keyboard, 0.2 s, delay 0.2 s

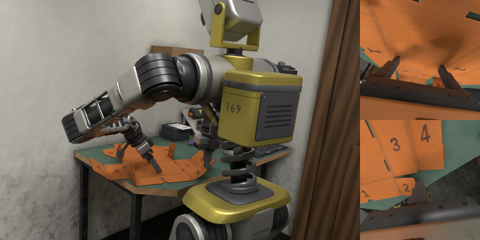R 139 414 1115, 1 100 0, 92 -1 39, 0. L -69 438 1135, 53 81 23, -39 0 92, 100. Base. Camera 1257, 2 21 98, 100 -8 0

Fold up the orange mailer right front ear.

R> a29 r10 s12 k1 j3
